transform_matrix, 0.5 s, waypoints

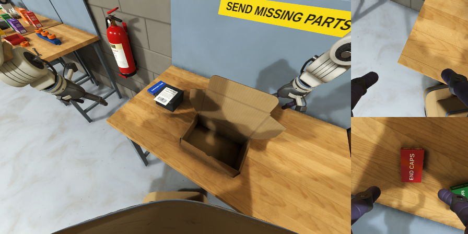R 487 -431 126, 25 -5 -97, 16 99 -1, 75, tips 0 -46 146, 0 46 147. L 459 332 178, 42 -6 -91, -13 -99 0, 83, tips 0 50 147, 0 -50 147. Base. Head 0 53. Camera 97 0 558, 60 0 -80, 0 -100 0
right matrix: -0.954 0.163 0.252 0.487 0.155 0.987 -0.050 -0.431 -0.257 -0.008 -0.966 0.126; gripper: 0.075; thumb: 0.000 -0.046 0.146; index: 0.000 0.046 0.147
left matrix: 0.898 -0.131 0.419 0.459 -0.118 -0.991 -0.058 0.332 0.423 0.002 -0.906 0.178; gripper: 0.083; thumb: 0.000 0.050 0.147; index: 0.000 -0.050 0.147
base: 0.000 0.000 0.000
head: 0.001 0.918

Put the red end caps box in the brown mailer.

right matrix: -0.953 0.162 0.255 0.490 0.155 0.987 -0.047 -0.427 -0.259 -0.005 -0.966 0.125; gripper: 0.076
left matrix: 0.898 -0.132 0.419 0.458 -0.118 -0.991 -0.058 0.331 0.423 0.002 -0.906 0.178
